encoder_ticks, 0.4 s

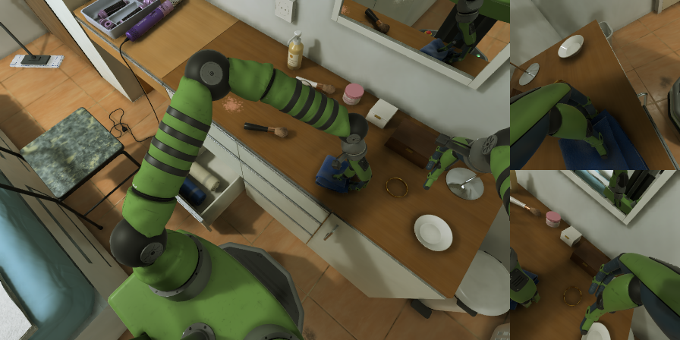R joints -19 22 -11 97 -23 39 11, 644 -188 927, -17 -2 -99, 97 16 -17, 44, tips 15 11 146, 23 70 144, 6 70 143. L joints 4 55 36 94 -45 42 -27, 598 -19 725, -5 25 -97, -18 95 25, 28, tips 15 -19 147, 23 -60 142, 6 -63 142. Torso joints 302. Camera 168 -55 1536, 30 31 -90, 67 -75 -4
1828,2295,1926,3152,1789,2490,2174,44,15,11,146,23,70,144,6,70,143,2095,2671,2461,3119,1533,2523,1746,28,15,-19,147,23,-60,142,6,-63,142,302

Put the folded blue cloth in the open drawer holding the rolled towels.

1829,2296,1926,3151,1789,2490,2173,44,15,10,146,23,70,144,6,71,143,2104,2671,2458,3127,1531,2515,1740,6,16,-31,147,23,-55,142,6,-57,142,302
